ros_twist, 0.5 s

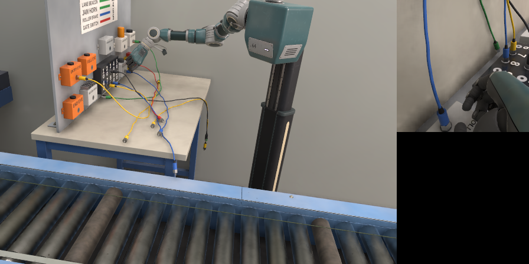R 311 -722 944, 37 -65 -67, 59 72 -37, 8, tips 18 30 106, 18 64 108, 7 43 74, -10 40 66, -21 39 60. Base. Camera 1139 989 1486, -56 -71 -43, -81 58 9

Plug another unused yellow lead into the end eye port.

twist: {linear: {x: -0.043, y: 0.109, z: 0.070}, angular: {x: 0.37, y: -0.02, z: -0.31}}
gripper: {position: 0.013}
thumb: {thumb_x: -0.002, thumb_y: -0.006, thumb_z: 0.000}
index: {index_x: -0.002, index_y: 0.007, index_z: 0.000}
middle: {middle_x: 0.000, middle_y: 0.000, middle_z: 0.000}
ring: {ring_x: 0.000, ring_y: 0.000, ring_z: 0.000}
little: {little_x: 0.000, little_y: 0.000, little_z: 0.000}
cmd_vel: {linear: {x: 0.000, y: 0.000}, angular: {z: 0.000}}
